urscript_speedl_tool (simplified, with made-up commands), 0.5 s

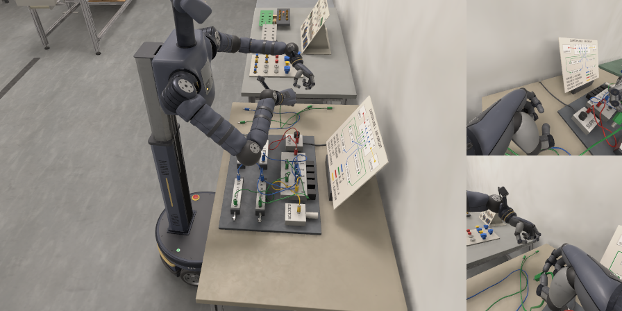R 200 1041 1555, 3 83 56, 90 -26 34, 0, tips 18 36 105, 18 57 108, 7 45 63, -10 42 56, -22 41 51. L 299 1068 1691, -26 72 -64, -93 0 38, 12, tips 17 -28 106, 17 -66 108, 7 -44 74, -10 -40 66, -22 -39 60. Base. Camera 1250, -3 66 75, 100 4 0

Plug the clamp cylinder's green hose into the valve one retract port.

right: speedl(in_tool([0.005, -0.086, -0.011, 0.00, 0.00, 0.00]), a=5)
right: rq_move(255)
right: set_thumb([0.000, 0.000, 0.000])
right: set_index([0.000, 0.000, 0.000])
right: set_middle([0.000, 0.000, 0.000])
right: set_ring([0.000, 0.000, 0.000])
right: set_little([0.000, 0.000, 0.000])
left: speedl(in_tool([-0.188, -0.037, -0.018, -0.37, -0.84, 0.63]), a=5)
left: rq_move(223)
left: set_thumb([0.000, 0.000, 0.000])
left: set_index([0.000, 0.000, 0.000])
left: set_middle([0.000, 0.000, 0.000])
left: set_ring([0.000, 0.000, 0.000])
left: set_little([0.000, 0.000, 0.000])
set_base([0.000, 0.000, 0.000])
